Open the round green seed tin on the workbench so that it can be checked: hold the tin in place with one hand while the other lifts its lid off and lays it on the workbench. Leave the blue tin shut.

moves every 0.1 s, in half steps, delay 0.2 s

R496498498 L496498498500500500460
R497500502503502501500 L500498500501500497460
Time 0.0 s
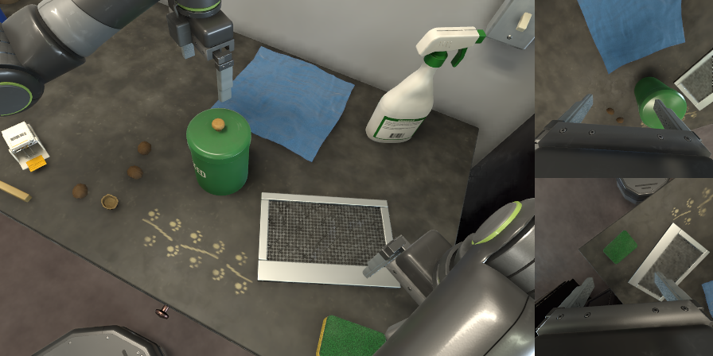C560 R552607266500600500441500581110e501578219 L483607361500600500559500419110e422578328

R496504505504504502500 L504496500501500494460
R493508511507506503500 L511492502505500490460
R491514523513512506500 L519490504506500484460
R486522530515518509500 L527482502510498479469
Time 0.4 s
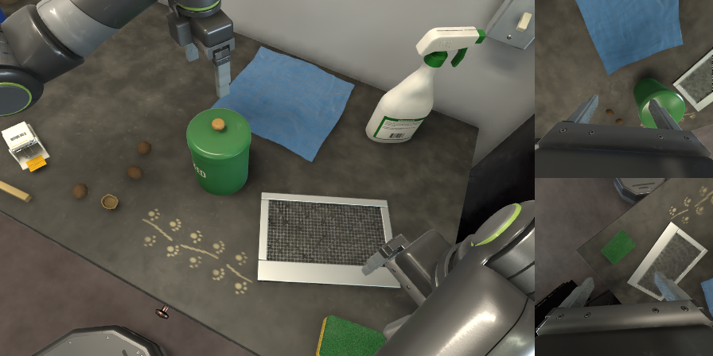C560 R551608267499600502443498582110e501578219 L484607361503600501559499419084e422578328

R479524534516520514500 L534472497514498474500
R473524536516522518500 L531468478518500472500
R470522535516524521500 L518466450522500474500
R468520532514524522500 L502474425521500477500
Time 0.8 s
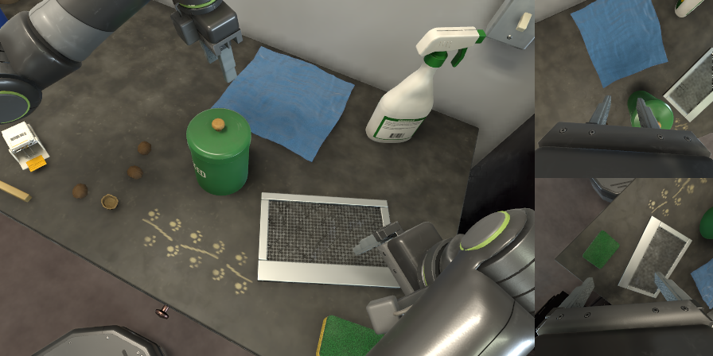C560 R548613274491599514455484588110e500579219 L491603362520598510559496419046e421580326

R467518530512524523500 L487486411520500480500
R464516530509524525500 L478494417516500485500
R464512530509524525500 L478496431511500488500
R464510532509522525500 L483500451507500493500
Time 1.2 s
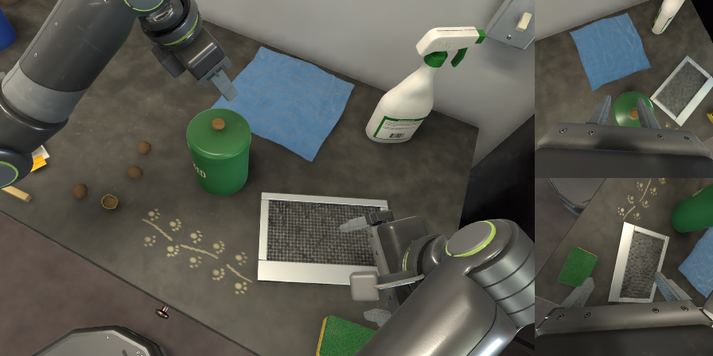C560 R541618282478594526477469592110e499579219 L490598345536590525558499419046e419592309

R463510531507522526500 L488502470504500495500
R463508531507522526500 L493500485
R460508530509522525500 L497500495
R459506528509522525500
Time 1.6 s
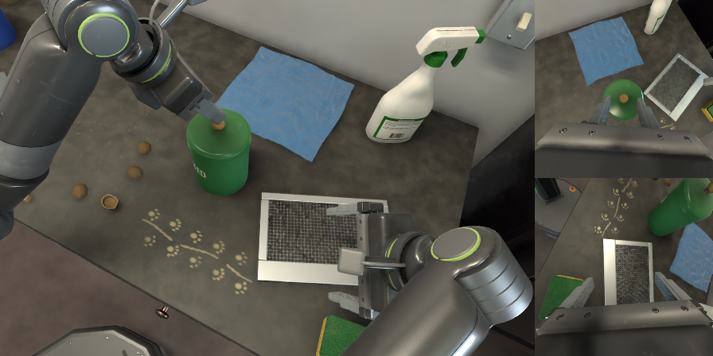C560 R534621289465586536500461592110e498580221 L487598336541586529559500419046e417598292

R461504527507522526500
R462504526507522526500
R462504526507520526500
R463504528507520526500
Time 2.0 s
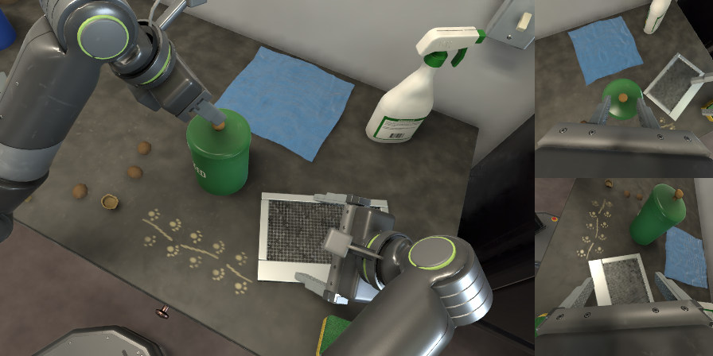C560 R526623296456576548524459588110e495583221 L487598336541587529559500419046e417598291

R463502528505522527500 L497498499
R462502526505522527500
R463500528508520528500
R465502527508520528500
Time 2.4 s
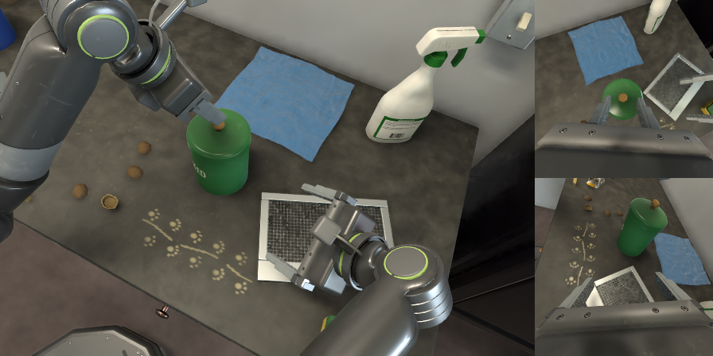C560 R519624301450565558544462581110e491586220 L487598336541587529559500419046e417598291

R465500527507520526500
R464500525505520527500
R467500526505520527500
R467500526505520527500
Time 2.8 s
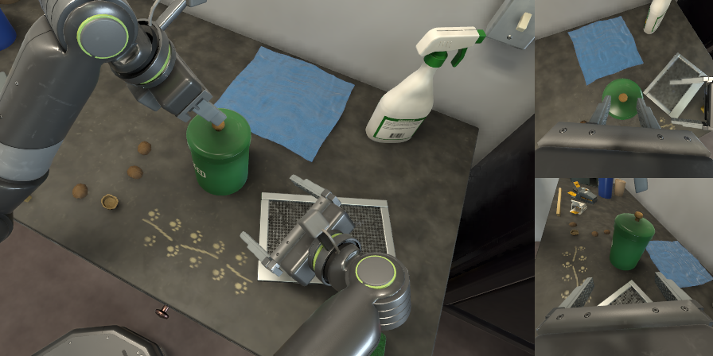C560 R511624309448549570566470569110e486590220 L487598336541587529559500419046e417598291

R467498526507520529500
R467498523507520529500
R468498525507520526500
R472500523505518523500
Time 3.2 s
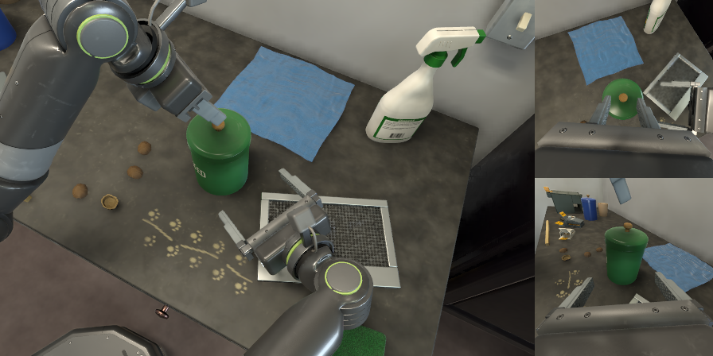C560 R504625315450534580581484557110e479594220 L487598336541587529559500419046e417598291

R476498518504514521500
R483498511503512517500
R487498506502508511500
R492498503
